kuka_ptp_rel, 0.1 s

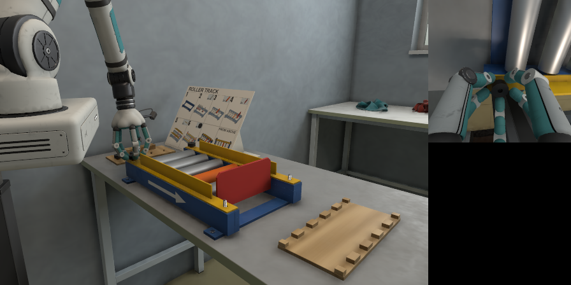R joints -68 32 120 -11 34 -168, 241 376 85, 6 -14 -99, -41 -91 10, 35, tips 0 -25 147, 24 -8 147, 15 21 146, -15 21 146, -25 -8 147. Torso joints 732. Base. Camera 251 -632 378, 25 94 -26, 97 -26 -2

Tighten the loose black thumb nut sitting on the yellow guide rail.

PTP_REL {A1 -0.18, A2 -0.11, A3 0.20, A4 -0.52, A5 -0.15, A6 1.68}
GRIP(27.1)
SET_thumb({thumb_x 0.0, thumb_y 1.9, thumb_z 0.0})
SET_index({index_x -1.8, index_y 0.5, index_z 0.1})
SET_middle({middle_x -0.2, middle_y -1.2, middle_z -0.4})
SET_ring({ring_x 0.6, ring_y -1.7, ring_z 0.1})
SET_little({little_x 2.3, little_y 0.5, little_z 0.1})
